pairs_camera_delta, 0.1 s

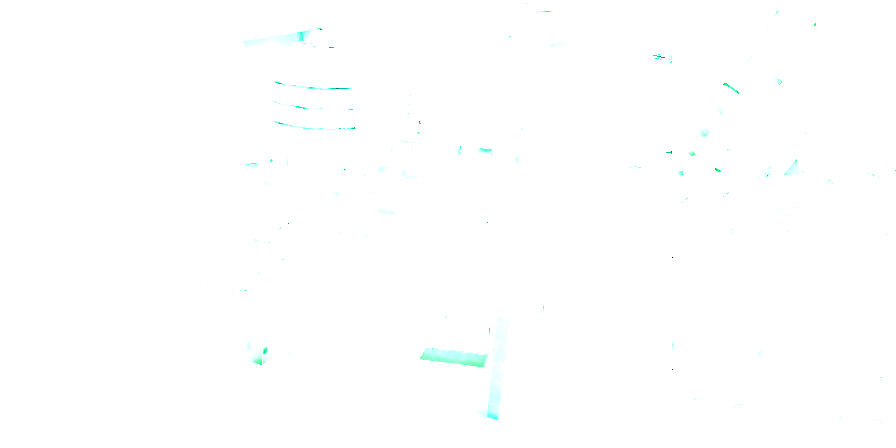R 316 -183 1102, 0 93 36, 79 -22 58, 128. L -6 26 932, -1 93 36, 95 -11 30, 28. Base. Camera 403, 1 -93 -36

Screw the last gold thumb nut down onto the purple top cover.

R: position x=+0 y=+0 z=+0 | L: position x=+0 y=+4 z=+1 | base forward=+0 left=+0 turn_left=+0.0
